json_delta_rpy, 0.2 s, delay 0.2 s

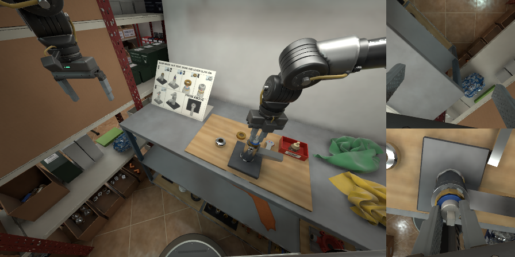R 459 -263 161, 0 -1 -100, -14 -99 1, 22. L 542 327 309, 0 0 -100, 0 100 0, 110. Base. Camera 132 -3 541, 72 -3 -70, -4 -100 0

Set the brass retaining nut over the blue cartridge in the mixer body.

{"right": {"position": {"x": 0.0, "y": -0.1, "z": 1.1}, "grip": 0.39}}
